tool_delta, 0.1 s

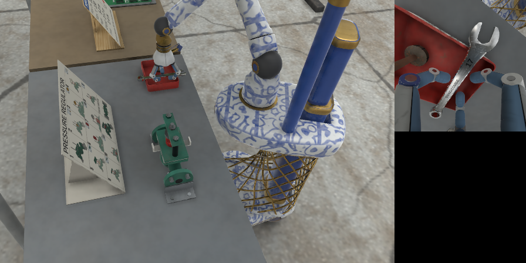R -78 1025 1186, 0 100 -3, 27 -3 -96, 40, tips 0 -28 132, 24 14 132, -24 14 132. Base. Camera 1063, 5 76 65, 100 -7 0

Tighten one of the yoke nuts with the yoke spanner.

R500499501496500499501i500500499m499501500 B500500500
